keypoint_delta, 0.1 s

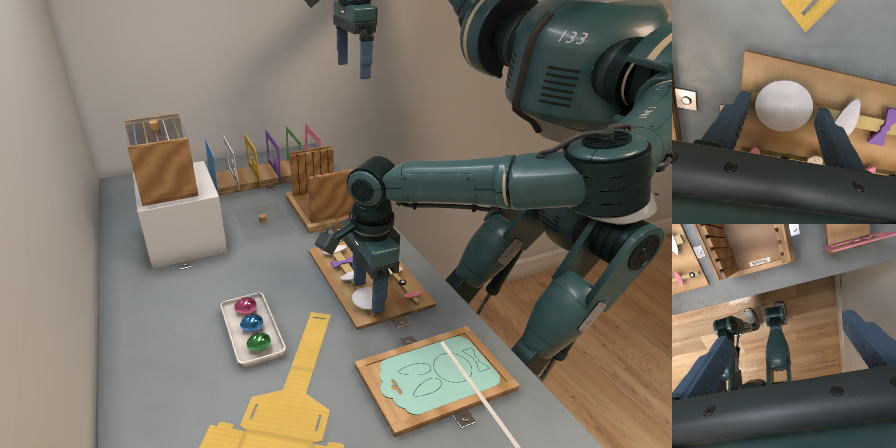R 34 270 1053, 0 100 0, -36 0 93, 110. L 50 542 646, -1 100 0, -37 0 93, 65. Base. Camera 575, -1 53 85, 100 1 0

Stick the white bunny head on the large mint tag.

L500504500
